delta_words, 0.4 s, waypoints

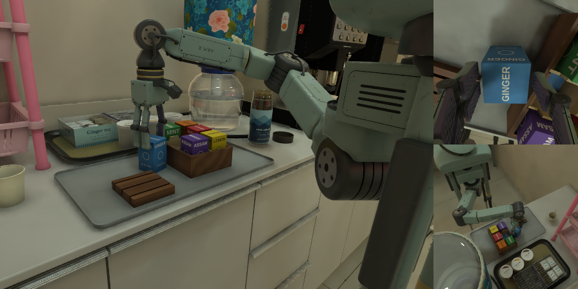R -155 230 696, 0 100 0, 46 0 89, 63. Base. Camera 320, 2 33 95, 100 -5 0

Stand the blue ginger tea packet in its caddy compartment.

R right 0 tipaway 0 close 14 B500500500
